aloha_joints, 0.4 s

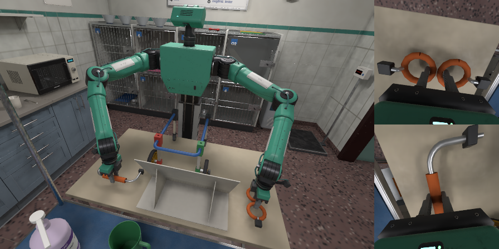R joints 85 23 -126 66 -78 53 130, 689 -217 45, 0 -1 -100, -100 0 0, 25. L joints 74 52 -105 67 -89 61 103, 641 487 48, 0 0 -100, 100 -5 0, 36. Torso joints 757. Base. Camera 1204 249 761, -84 -17 -52, -23 97 5
[1.288, 0.912, -1.827, 1.169, -1.548, 1.057, 1.799, 0.33, 1.487, 0.408, -2.208, 1.156, -1.360, 0.929, 2.275, 0.22, 0.757, 0.000, 0.000, 0.000]

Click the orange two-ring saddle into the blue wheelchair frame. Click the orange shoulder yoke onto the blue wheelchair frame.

[1.413, 1.070, -1.809, 1.455, -1.603, 1.166, 1.745, 0.24, 1.545, 0.478, -2.198, 1.216, -1.347, 0.969, 2.244, 0.00, 0.757, 0.000, 0.000, 0.000]
